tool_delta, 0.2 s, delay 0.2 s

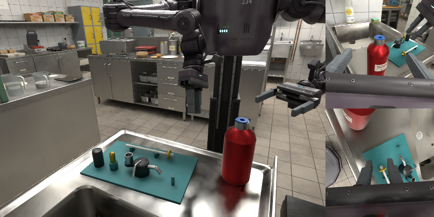R 94 249 591, -1 90 -44, -63 -35 -69, 29. L 330 225 557, -89 17 -42, -43 0 90, 110. Base. Camera 1299, -1 38 93, 100 3 0

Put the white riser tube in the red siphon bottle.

R434498571502485467498 L500500500 B500500500
